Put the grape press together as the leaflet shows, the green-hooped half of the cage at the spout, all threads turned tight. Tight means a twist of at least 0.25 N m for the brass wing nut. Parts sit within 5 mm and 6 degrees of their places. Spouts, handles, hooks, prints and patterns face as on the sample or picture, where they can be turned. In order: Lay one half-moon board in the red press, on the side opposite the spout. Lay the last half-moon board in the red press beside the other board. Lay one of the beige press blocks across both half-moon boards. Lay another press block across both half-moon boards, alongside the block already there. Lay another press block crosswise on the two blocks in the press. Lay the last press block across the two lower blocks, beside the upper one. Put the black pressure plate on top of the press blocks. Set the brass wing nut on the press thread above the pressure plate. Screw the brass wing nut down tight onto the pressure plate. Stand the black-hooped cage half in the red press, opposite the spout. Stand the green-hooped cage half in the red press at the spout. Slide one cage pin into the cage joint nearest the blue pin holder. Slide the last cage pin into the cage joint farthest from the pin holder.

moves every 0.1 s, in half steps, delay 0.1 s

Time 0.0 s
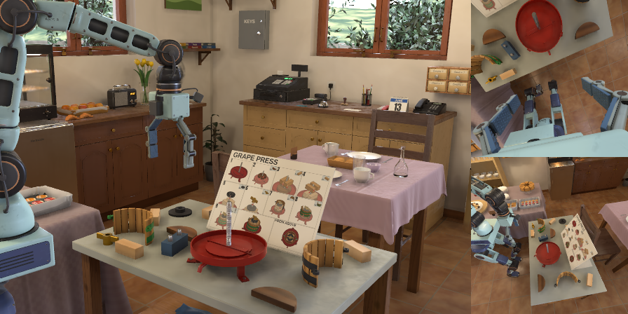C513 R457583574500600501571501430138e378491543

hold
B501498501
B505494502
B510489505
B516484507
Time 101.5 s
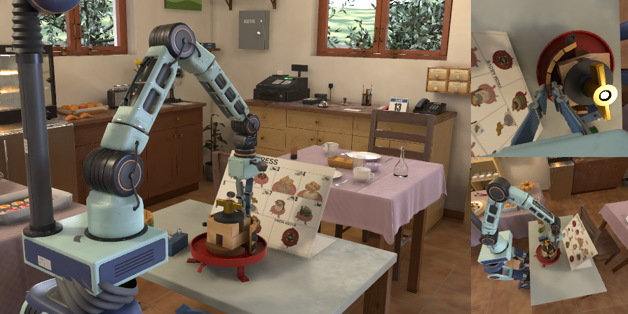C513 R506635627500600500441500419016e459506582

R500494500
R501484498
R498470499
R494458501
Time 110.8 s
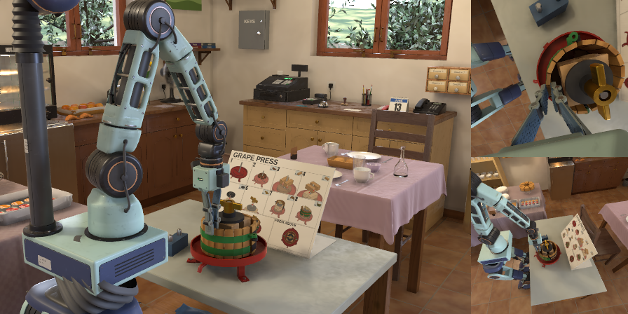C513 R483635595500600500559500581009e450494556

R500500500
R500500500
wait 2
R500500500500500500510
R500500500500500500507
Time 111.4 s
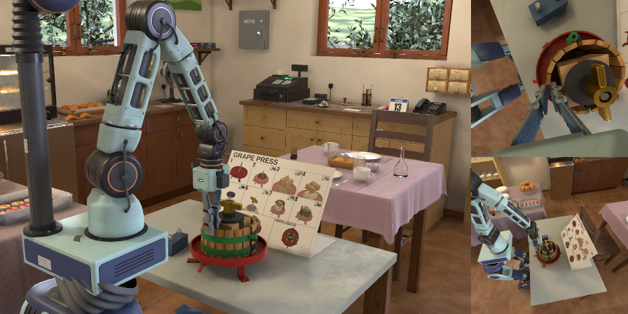C513 R483636595500600500559500581009e450494556

hold
hold
R500494500
R500480500
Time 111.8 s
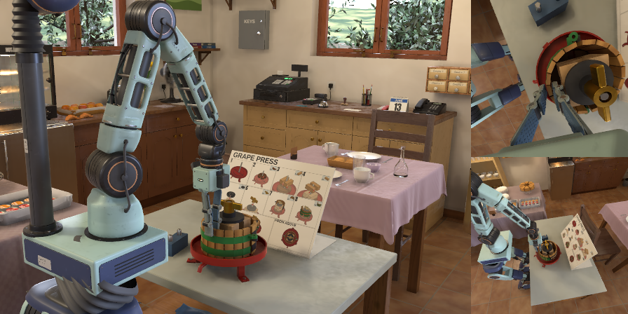C513 R483636595500600500559500581016e450494556

R499466502
R497454508
R488452523
R474458545
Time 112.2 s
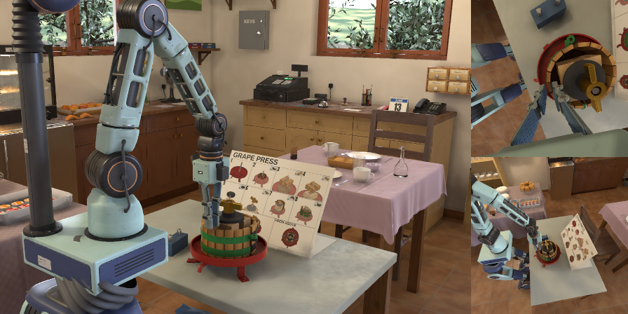C513 R483629596500600501559499581016e445492552

R461478563
R446500575500502500500
R434518576500504500500
R427532572500506500500
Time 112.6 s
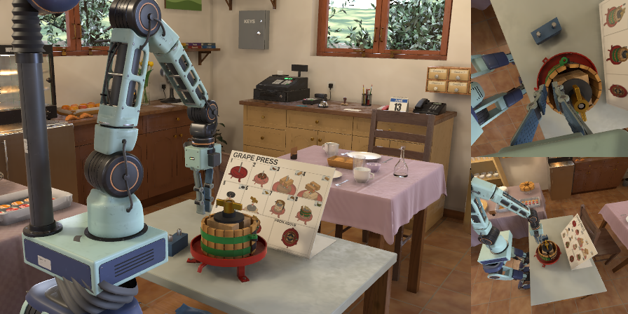C513 R475624608501600500560499580016e443492554

R424544566501506503500
R423554560
R426556551502502501500
R434556541
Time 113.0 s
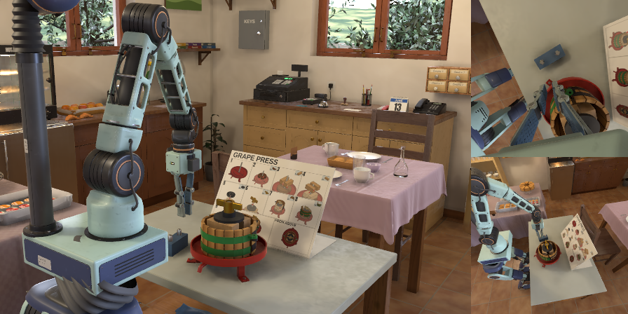C513 R458633623500600499562500578016e446496567

R452550529
R476540516
R490524505
R496510502
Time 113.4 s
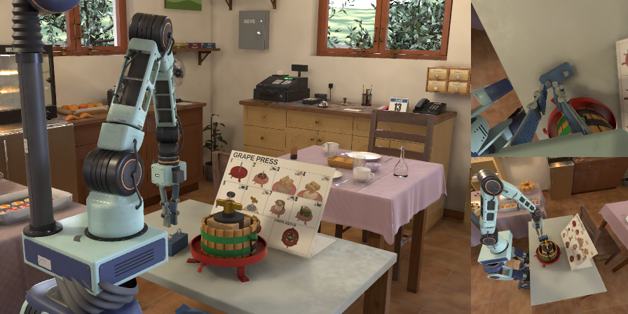C513 R448644629500600499563500578016e447501579

hold
hold
hold
R501506498500500500514
R499512497
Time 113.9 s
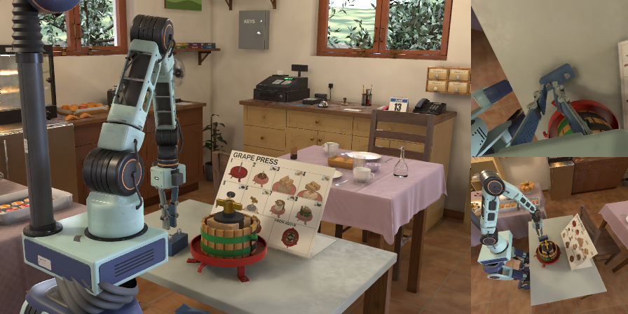C513 R447645629500600500563500578016e447502580

R499516497
R498518499
R497522498502500501500
R497524498
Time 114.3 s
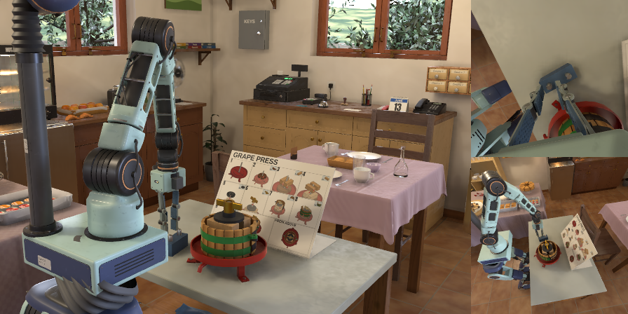C513 R447648629500600500563500578030e447503583

R499522497
R500522500
R500516500
R500510500
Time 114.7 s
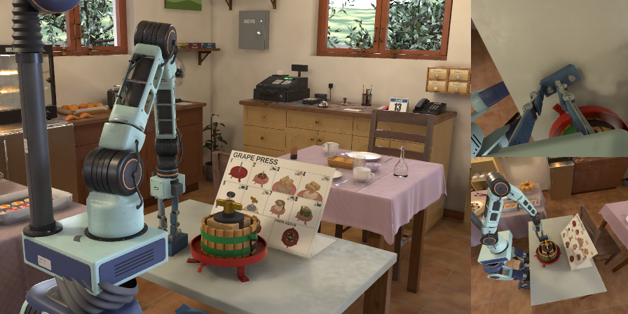C513 R447653628500600500563500578030e448506587

R500504500
R500502500
hold
hold
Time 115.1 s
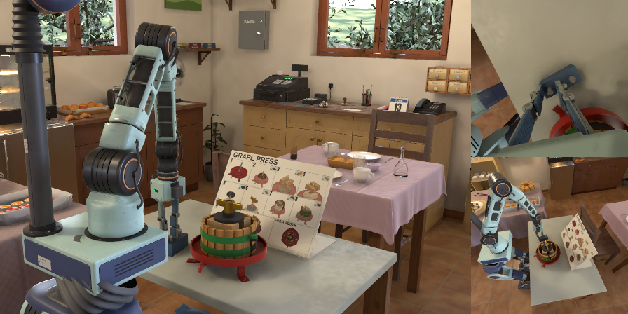C513 R447655629500600501563500578030e448506588

R500500500500500500470
hold
hold
hold
hold
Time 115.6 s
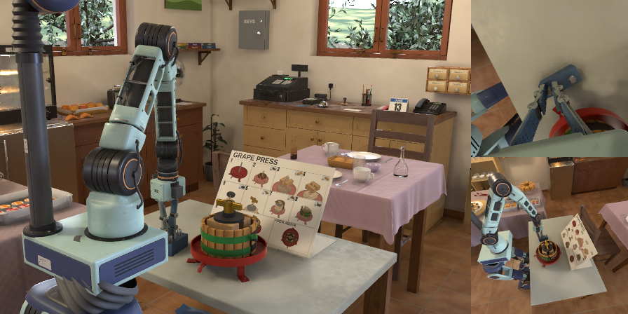C513 R447655629500600501563500578014e448506588

hold
R500494500
R500484500
R500466500
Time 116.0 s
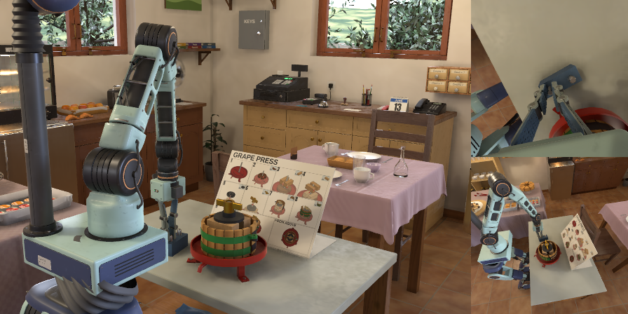C513 R447654629500600501563500578013e448506587

R500446500
R508428498
R520414498
R534416498497498501500
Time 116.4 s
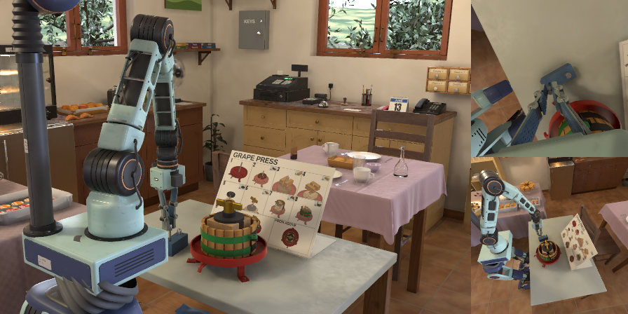C513 R448643628500600501563499578013e447501578

R552422497497496501500
R568434493500496500500
R580450489500496500500
R583470488
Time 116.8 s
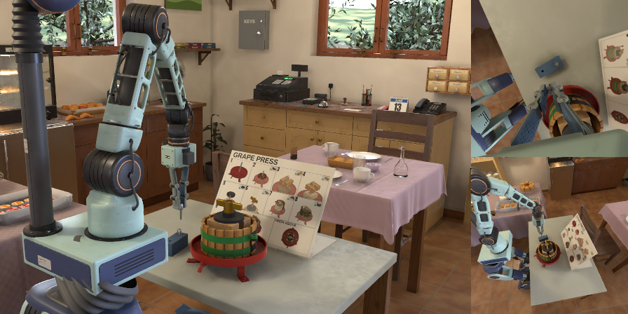C513 R458626628499600501561500579013e445495565

R575492490498498499500
R555508492
R531516496
R514514500
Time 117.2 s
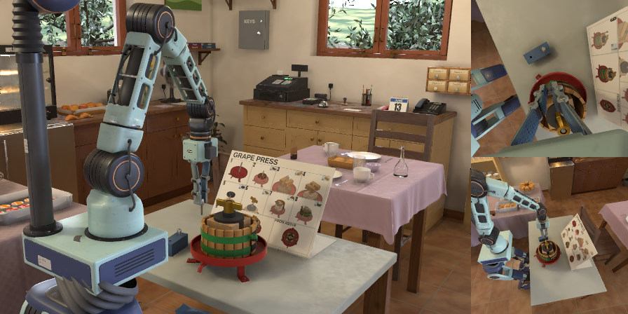C513 R472623625499600500560501580013e449496564

hold
hold
hold
R498502499502500501500
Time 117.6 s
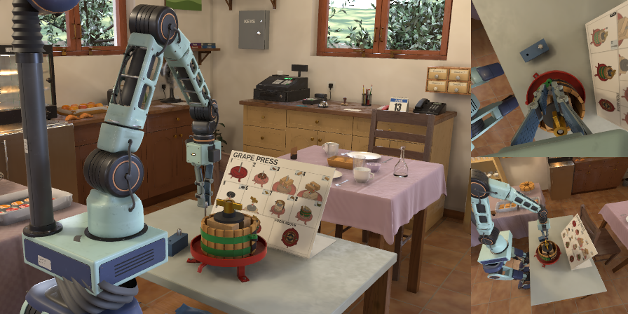C513 R475625625500600500560500580013e451496565

R497506498
R497508498503500499500
R497510498
R498510499
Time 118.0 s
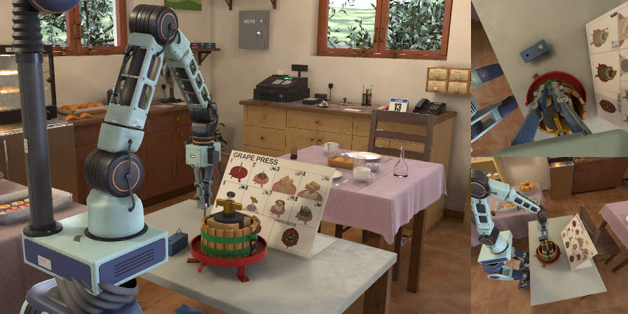C513 R475626625500600501560499580013e451496564

R500510500
R500510500
R500510500
R500510500
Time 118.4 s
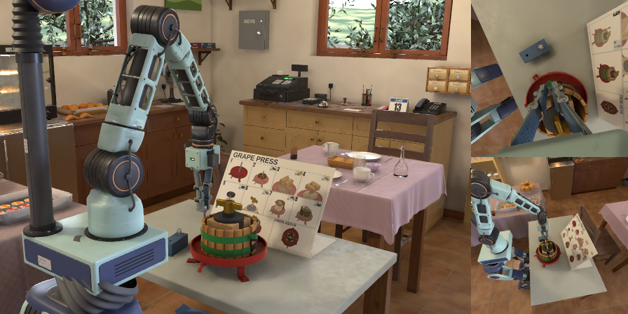C513 R474628625500600502560499580013e451497565

R500510500
R500510500
R500514500
R500500500
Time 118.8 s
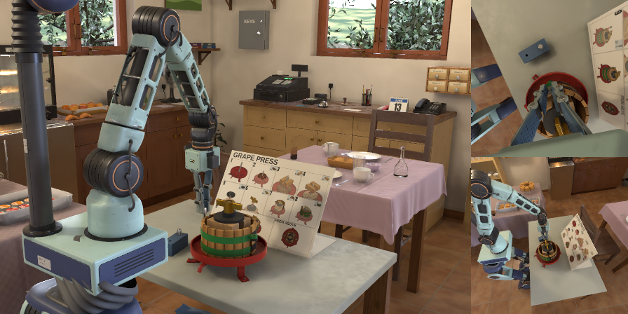C513 R474630625500600502560499580013e452497566

hold
hold
hold
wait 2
R500492500
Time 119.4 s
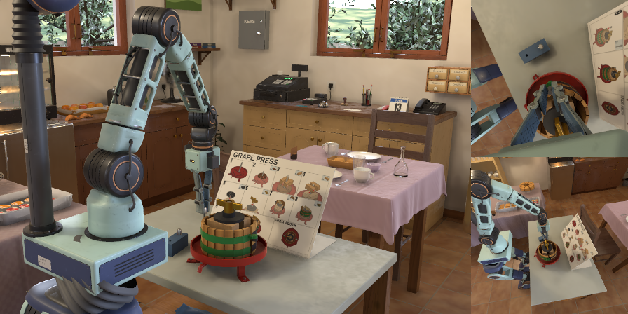C513 R474630625500600502560499580013e452497566

R500484500
R502480501
R500482500
R500490500
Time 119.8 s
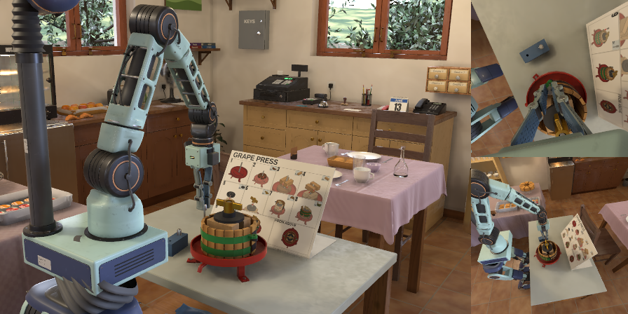C513 R475626625500600502560499580013e451496565

R500496500
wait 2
R499502502
R499504502
R502508501
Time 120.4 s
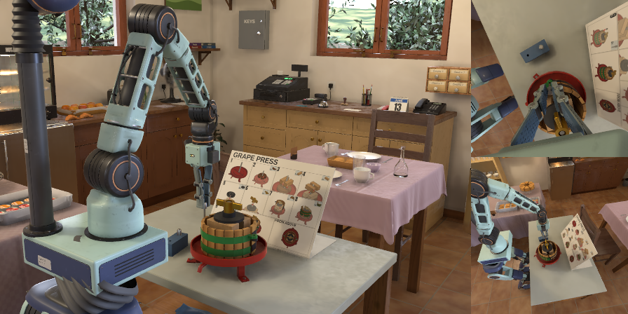C513 R474626625500600502560499580013e450496564

R500510500
R500512500
R500512500
R500510500
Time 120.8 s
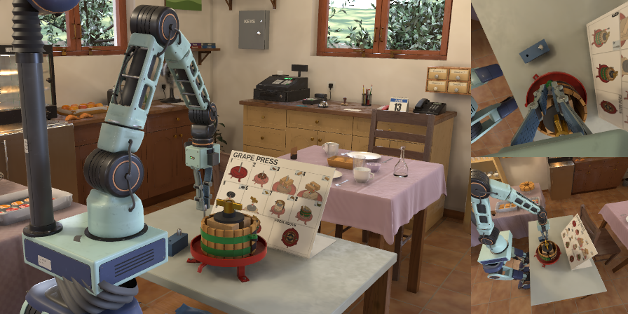C513 R474628625500600502560499580013e451497565

R500510500
R500510500
R500512500
R500514500
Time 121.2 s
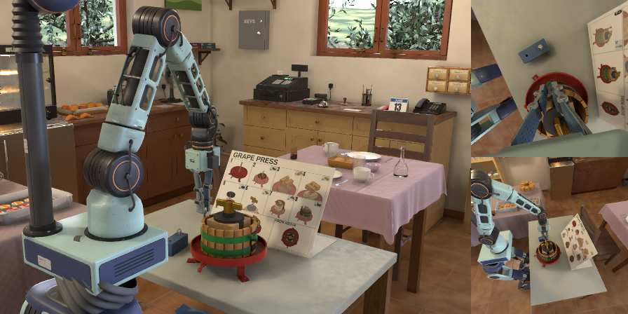C513 R474630625500600501560499580013e452497567

R500500500
hold
hold
hold
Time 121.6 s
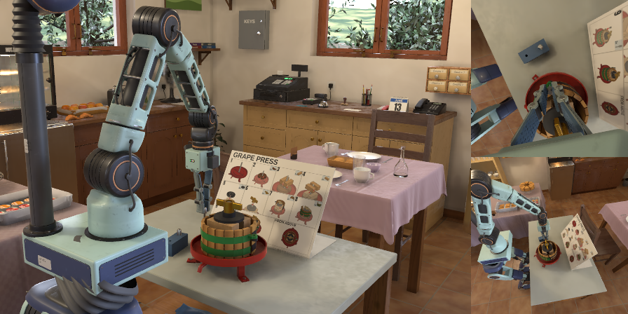C513 R474630625500600501560499580013e452497566

hold
hold
R500502500
R500504500
R500506500
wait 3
R502506501
hold
R501506498
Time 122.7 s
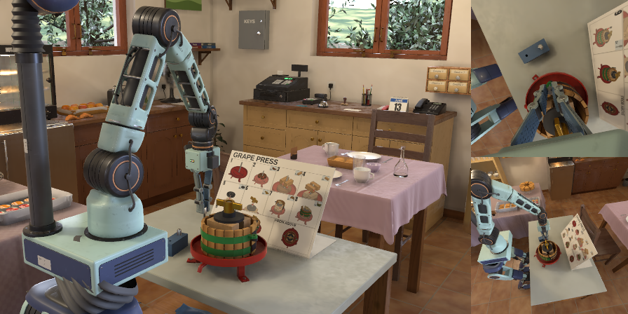C513 R474630625500600501560499580013e452497567

R499506497
hold
R498506499
R497506501
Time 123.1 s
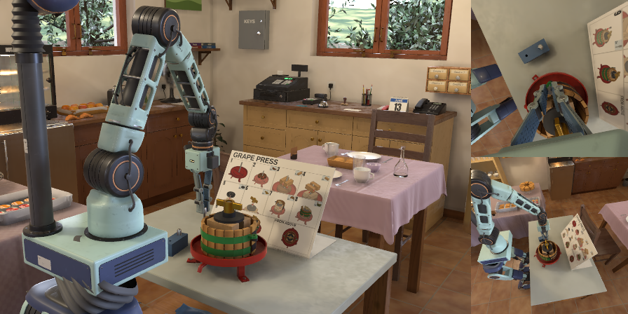C513 R474630625500600502560498580013e452497566

hold
R499506502499498502500
R501506503
hold
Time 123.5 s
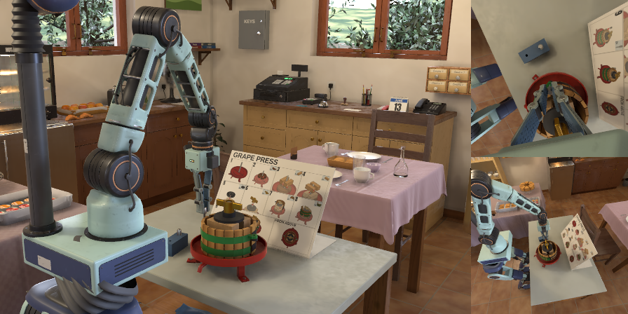C513 R474630625500600501559499581013e452497567

hold
R502506501
R504506500
hold
R504504498
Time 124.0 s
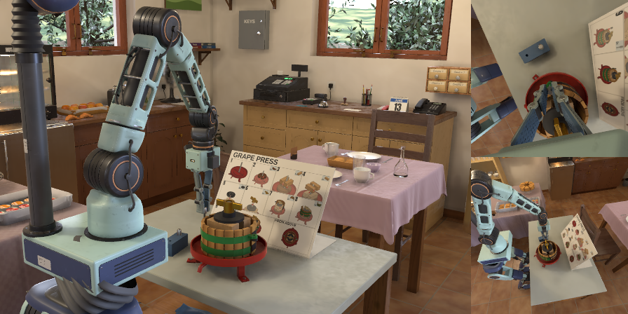C513 R474630625499600501559500581013e453497567

R499502497
R498502499
R499506502
R501506503
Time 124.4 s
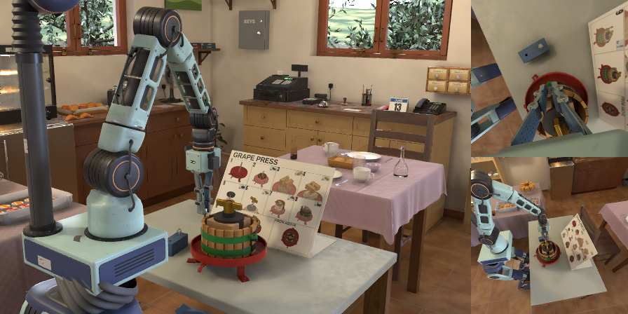C513 R475630625500600501559499581013e453498567

R500506500
R500506500
R500506500
R500506500
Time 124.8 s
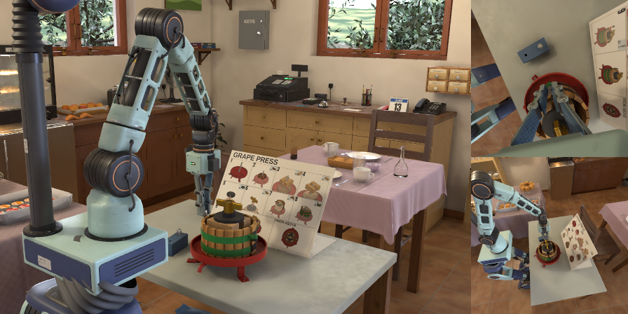C513 R475632625500600501559499581013e454498568

R500508500
R500508500
R500506500
R500506500
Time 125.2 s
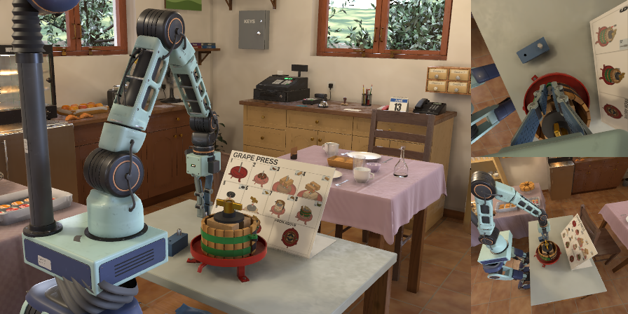C513 R475633625500600501559499581013e454499569

R500508500
R500508500
R498506499
R498506499
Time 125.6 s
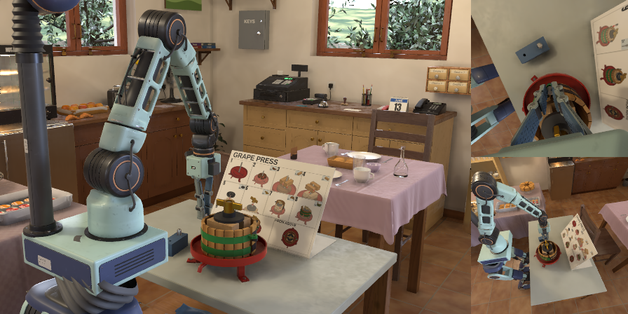C513 R475635625500600501559499581013e455499570

R500508500
R500508500
R500508500
R500508500499500502500
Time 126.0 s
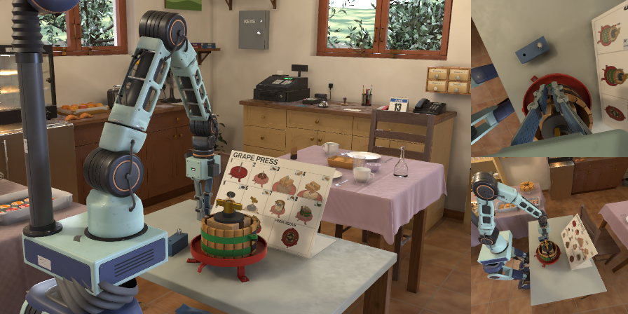C513 R475636625500600501559499581013e455500570

hold
hold
hold
hold
R500506500
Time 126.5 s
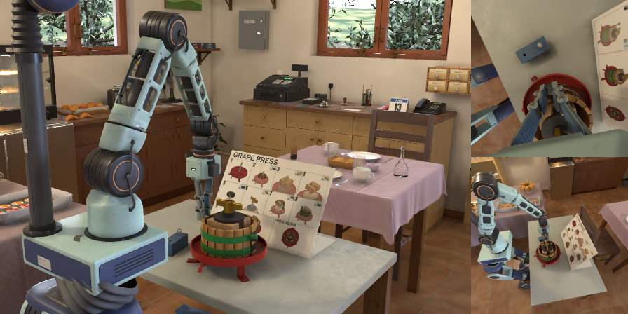C513 R475636625499600501559500581013e456500571

R500500500500500500500
hold
hold
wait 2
R500500500500500500511
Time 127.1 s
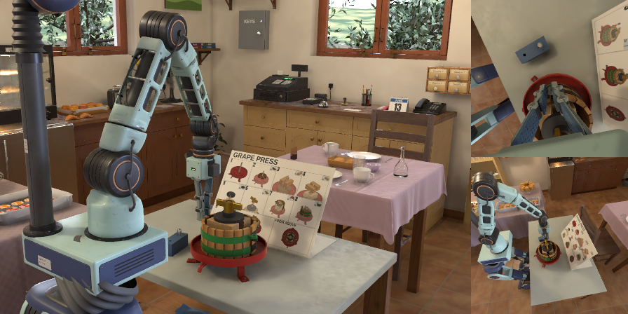C513 R475636625499600501559500581013e456500570

hold
hold
hold
R502496501
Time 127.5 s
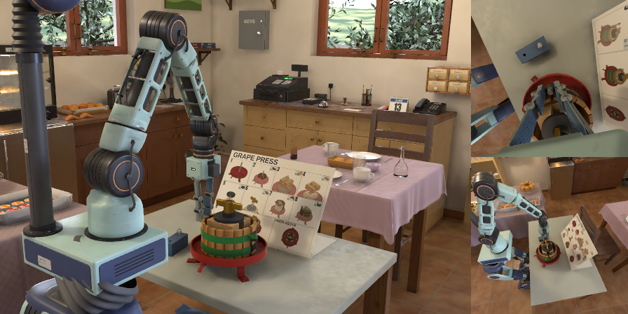C513 R475636625499600501559500581025e456500570

R502484501
R499472502
R492464505
R483468513
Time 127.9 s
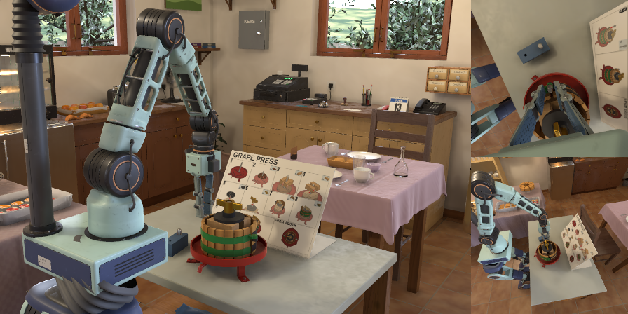C513 R475632625499600501559500581025e454498569

R463480526500502500500
R444502541
R433530550498504499500
R433554550498506499500
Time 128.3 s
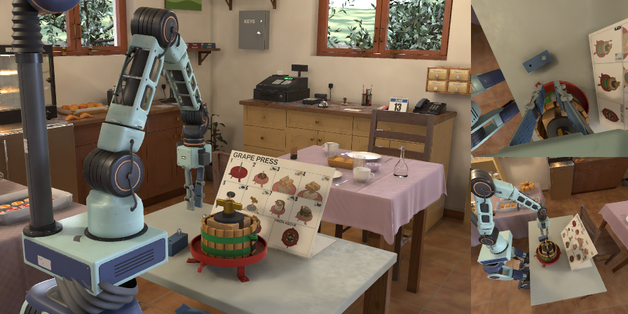C513 R466629632500600501560500580025e451498569

R444568541500504500500
R463564526502504501500
R480548513
R491528506
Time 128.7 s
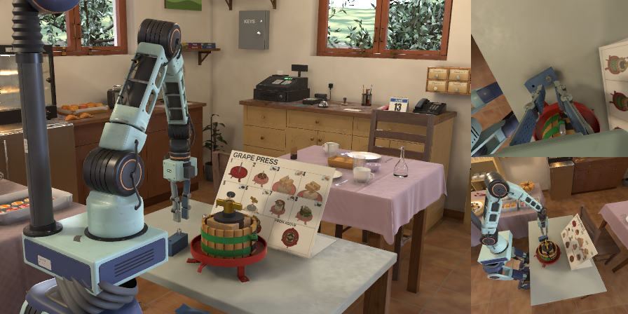C513 R455643640500600500563500578024e451504583

R497512501
R500502500500500500500
hold
hold
R501510498500500500505
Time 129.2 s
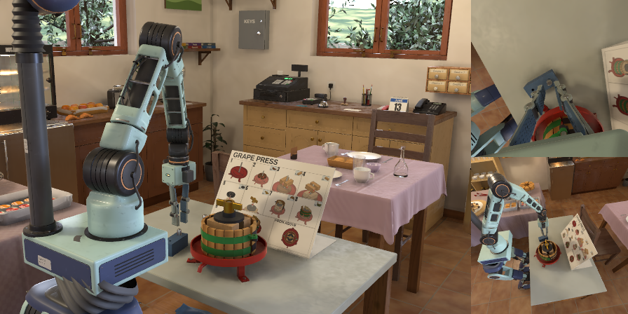C513 R454645640500600500563500578025e451506586

R501520498
R500530500
R502536501
R500530500
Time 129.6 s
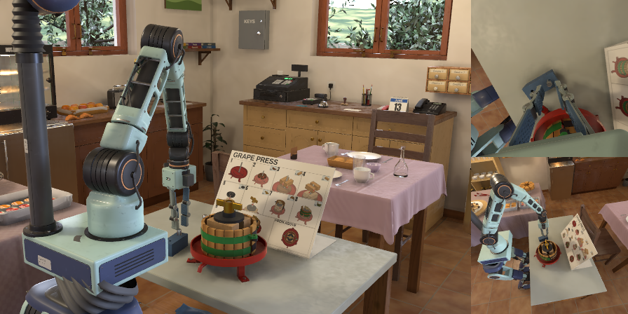C513 R454649640500600500563500578030e452508588

R500520500
R500512500
R500508500
R500504500
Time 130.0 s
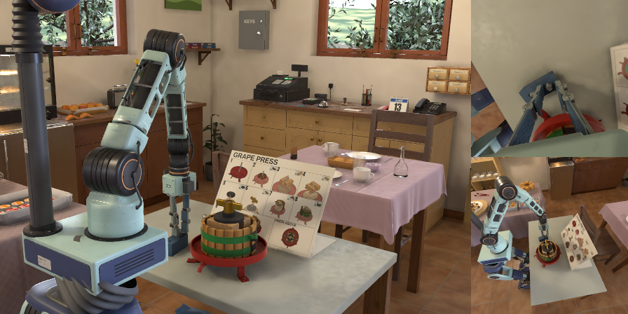C513 R454654640500600500563500578029e453511592

hold
hold
R500500500500500500471
hold
hold
